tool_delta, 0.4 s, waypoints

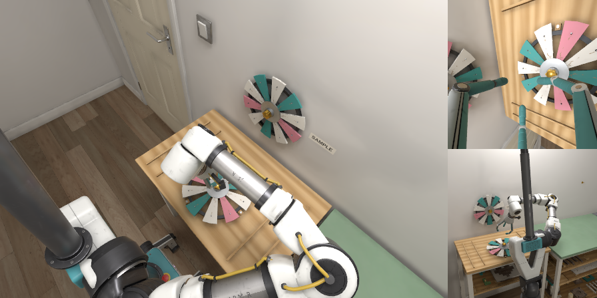R -2 702 400, 32 83 45, -91 41 -10, 69, tips 0 -41 199, 35 21 199, -36 21 199. Camera 867, 0 83 56, 100 -1 0

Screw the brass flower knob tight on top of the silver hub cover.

R493486507503477480501t500500500i500500499m500500500
